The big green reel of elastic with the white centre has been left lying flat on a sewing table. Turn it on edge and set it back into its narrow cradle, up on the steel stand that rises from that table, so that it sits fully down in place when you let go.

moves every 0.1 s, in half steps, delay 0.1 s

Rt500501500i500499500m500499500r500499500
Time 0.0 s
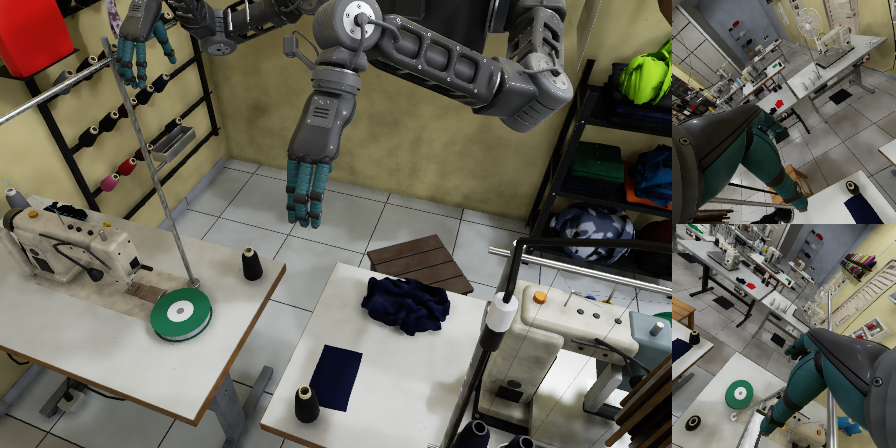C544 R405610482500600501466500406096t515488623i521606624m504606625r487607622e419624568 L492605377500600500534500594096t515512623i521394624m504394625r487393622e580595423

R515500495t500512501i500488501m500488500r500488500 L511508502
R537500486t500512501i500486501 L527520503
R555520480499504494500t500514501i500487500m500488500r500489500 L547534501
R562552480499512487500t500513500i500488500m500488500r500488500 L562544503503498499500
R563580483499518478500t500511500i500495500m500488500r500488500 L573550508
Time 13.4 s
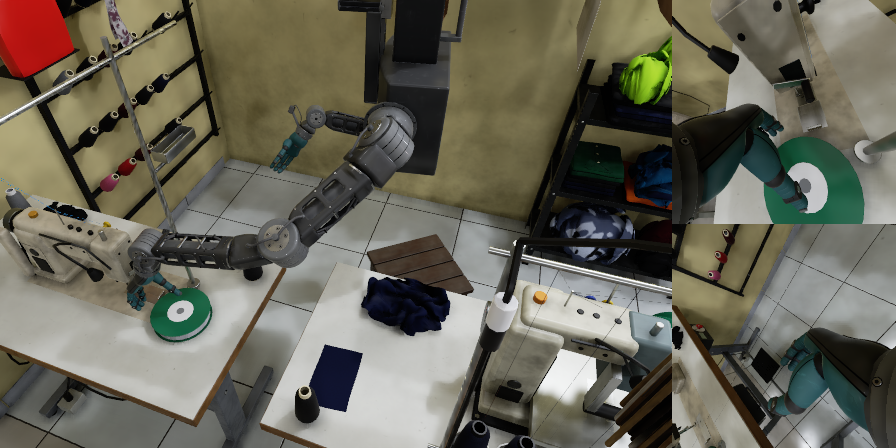C544 R443749586443530424472580553054t515512624i521581625m504581625r488582622e567732608 L373761448531595499595469497096t515512623i521394624m504394625r487393622e469691432

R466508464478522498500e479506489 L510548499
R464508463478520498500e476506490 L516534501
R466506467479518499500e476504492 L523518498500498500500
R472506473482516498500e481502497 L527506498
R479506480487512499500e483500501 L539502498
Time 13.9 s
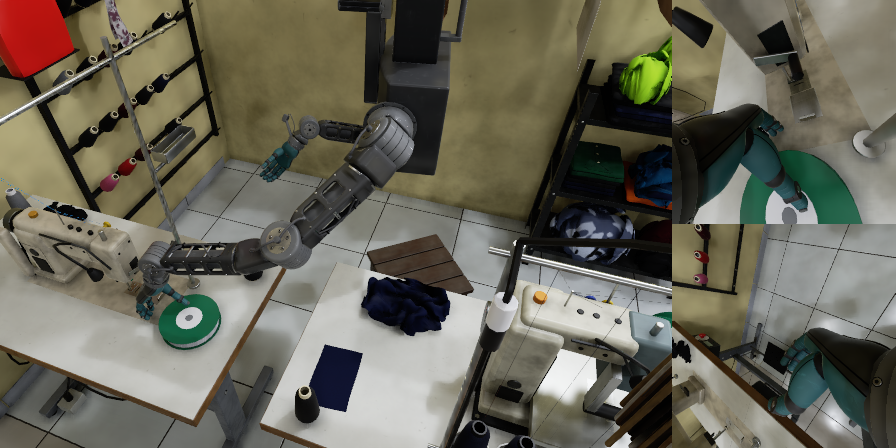C544 R432750577429516431483591539054t515512624i521581625m504581625r488582622e560733605 L377771448531595500595469499096t515512623i521394624m504394625r487393622e472694431

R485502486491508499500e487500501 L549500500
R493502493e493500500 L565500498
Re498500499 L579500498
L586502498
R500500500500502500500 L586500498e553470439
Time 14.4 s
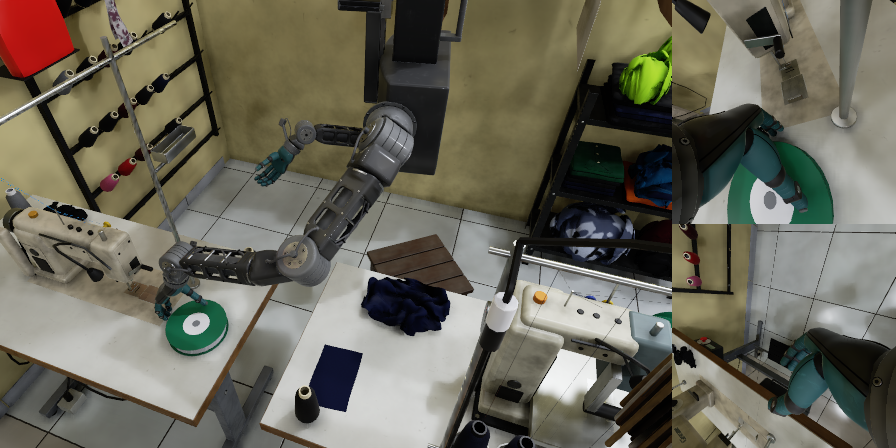C544 R429750574426513434485593534054t515512624i521581625m504581625r488582622e559733605 L393771448531595499595469499096t515512623i521394624m504394625r488392621e486693416

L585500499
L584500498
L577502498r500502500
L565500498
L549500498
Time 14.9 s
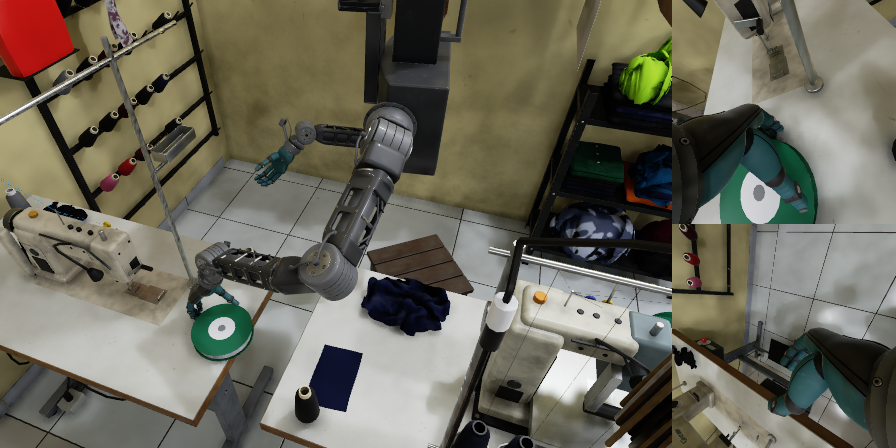C544 R429750574425513435485593534054t515512624i521581625m504581625r488582622e559733605 L415771447531595499595469499096t515512623i521394624m504394625r488393621e497683403

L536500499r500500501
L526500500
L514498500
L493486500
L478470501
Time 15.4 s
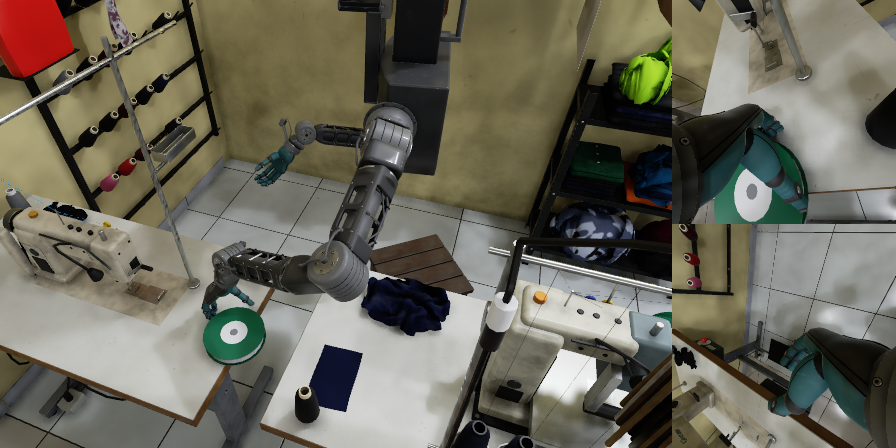C544 R429750574425513435485593534054t515512624i521581625m504581625r488582622e559733605 L422771447531595499595469499096t515512623i521394624m504394625r488393622e500679401

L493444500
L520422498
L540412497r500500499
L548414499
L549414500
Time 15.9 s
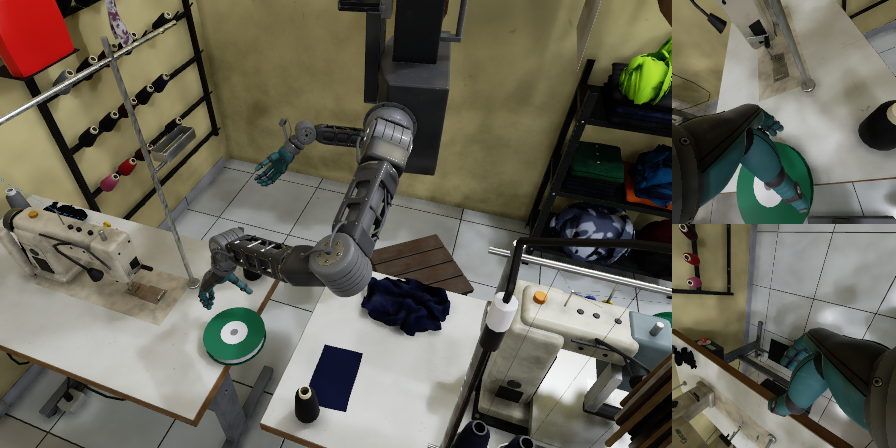C544 R429750574425512435485593534054t515512624i521581625m504581625r488582622e559733605 L426753447530595499595470499096t515512623i521394624m504394625r488394622e503664395

L548416499
L542424498
L536434499
L528448501
L522464499
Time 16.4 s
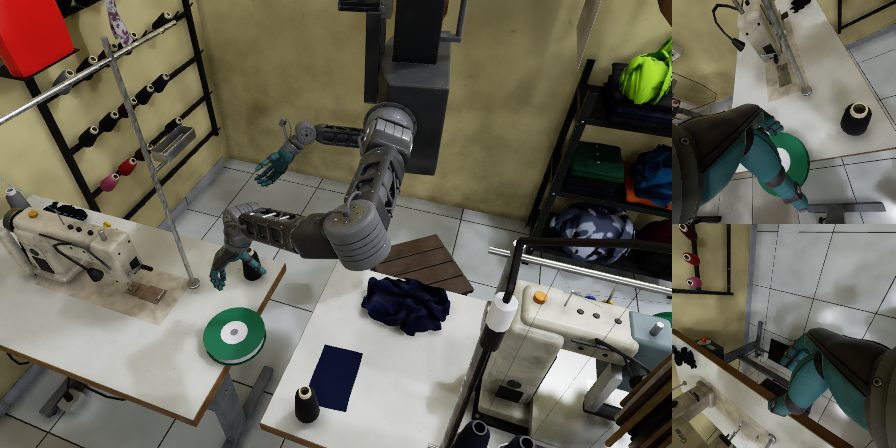C544 R429750574425512435485593534054t515512624i521581625m504581625r488582622e559733605 L436735447530595499595470498096t515512623i521394624m504394625r488393621e510644394

L512480500
hold
hold
hold
R497492517497504501500e500496523 L501476506
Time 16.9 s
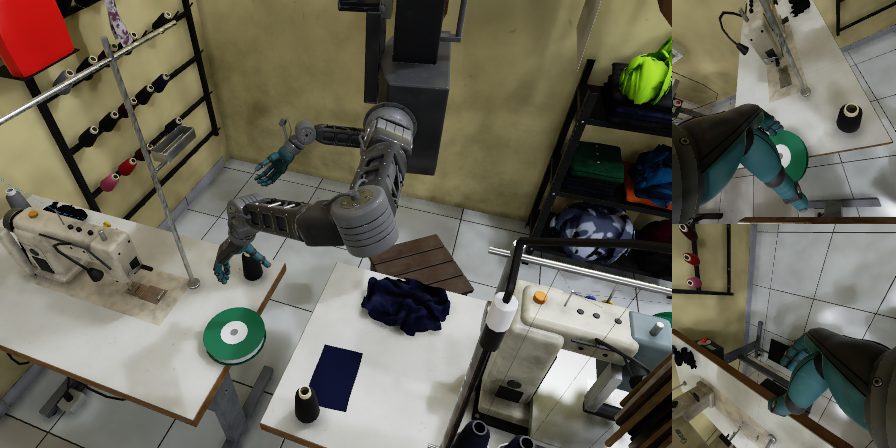C544 R429750574425513435485593534054t515512624i521581625m504581625r488582622e559733605 L439729447531595499595469498096t515512623i521394624m504394625r488393621e512638394

R493484538493512500500e497492538 L503450511
R488474561491518499500e497494531 L501422517
R486470571488522500500e497498512 L502404520
R485466573488524500500e496500502 L503396521e521482501
R484466575488524500500 L505396522
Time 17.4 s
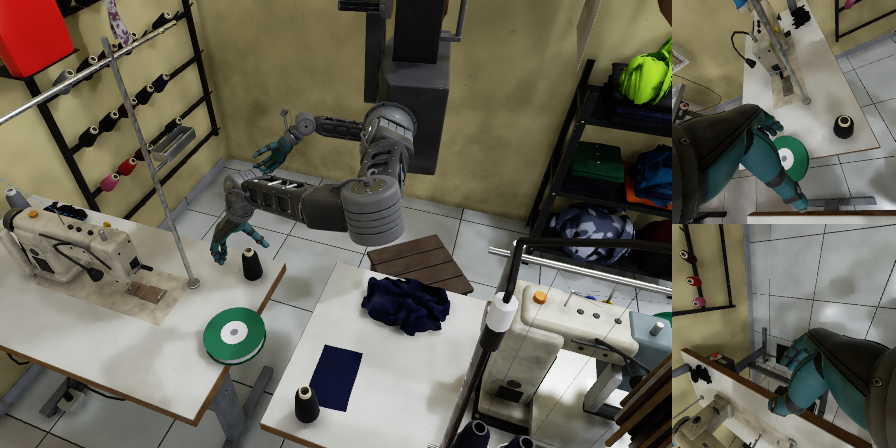C544 R427745588417508445490595529054t515512624i521581625m504581625r488582622e558732610 L440712450531595499595469499096t515512623i521394624m504394625r488393621e515632395

R483466577488524500500 L506396525
R483466577488524500500 L504394524
R484464575487524501500 L502396523
R484464575487524501500e480500502 L502396523
R485468573488524500500e476500504 L504398524e465530499
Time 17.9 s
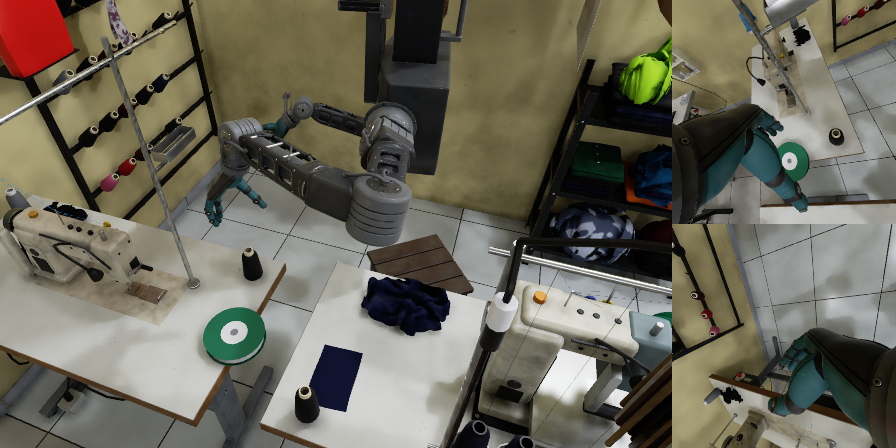C544 R422735609407503464495598520054t515512624i521581625m504581625r488582622e555733610 L441684457530595499595470499096t515512623i521394624m504394625r488393621e517632394

R485468573488524500500e473500505 L504402519501500498500e472496506
R486470564488522500500 L504412517e489456514
R488474554491518499500 L504420517
R490482543494514499500 L502438515
R491486532496510500500 L501456510
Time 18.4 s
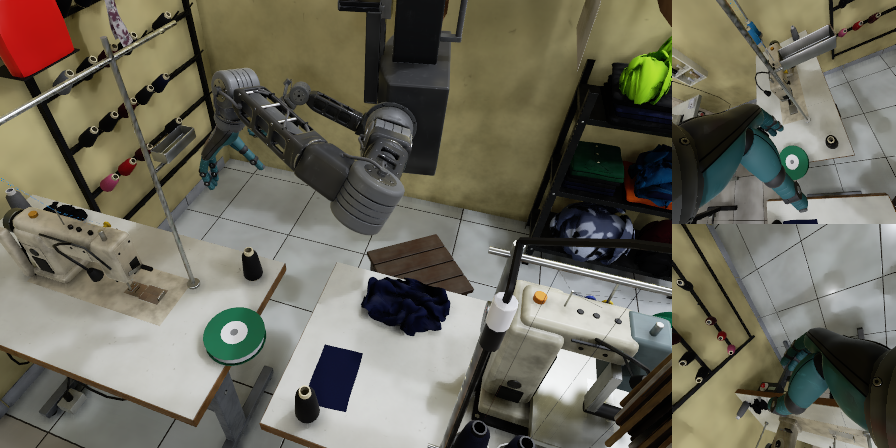C544 R418727627402501483499599510054t515512624i521581625m504581625r488582622e547732611 L442659462531595499595469499096t515512623i521394624m504394625r488393621e513624398

R497492517497506501500 L500476504
hold
hold
R500500500
hold
B497501505
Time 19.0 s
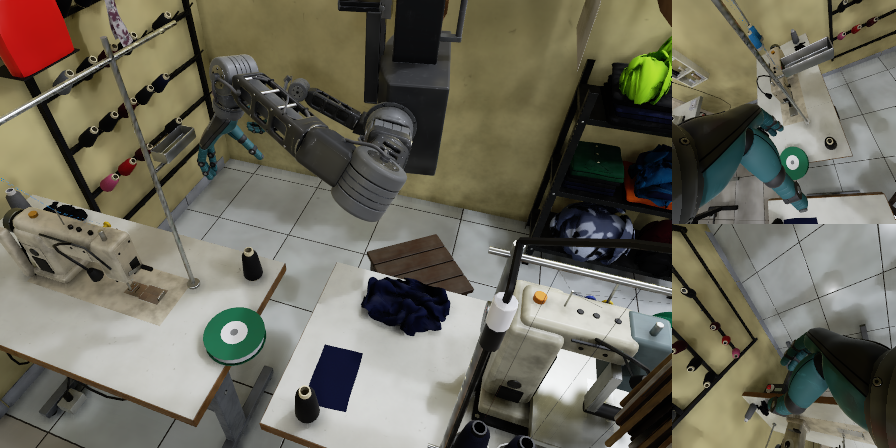C544 R417726630401500485499600509054t515512624i521581625m504581625r488582622e546732611 L442656463531595499595469499096t515512623i521394624m504394625r488393621e513621399

B492502514
L503500499 B485502525
B478503536
B472506546
B468508555
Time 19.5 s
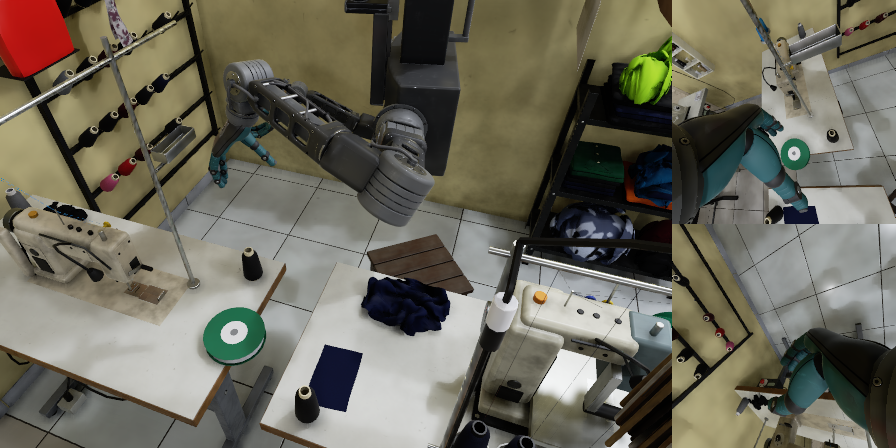C544 R416726619402500479498600509054t515512624i521581625m504581625r488582622e546732609 L452656454531595502595469505096t515512623i521394624m504394625r488393621e528621395

B464509563
B461512570
B459516575
B459518578
B460520580
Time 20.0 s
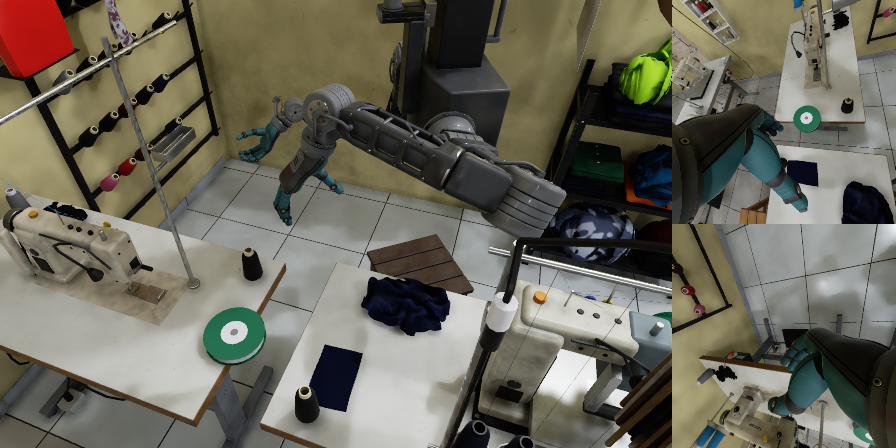C544 R418726576410500456496600508054t515512624i521581625m504581625r488582622e546732597 L492656425530595509591469527096t515512623i521394624m504394625r488393621e579622385

B462522581
B464523580
B468524578
B472524574
B477522568
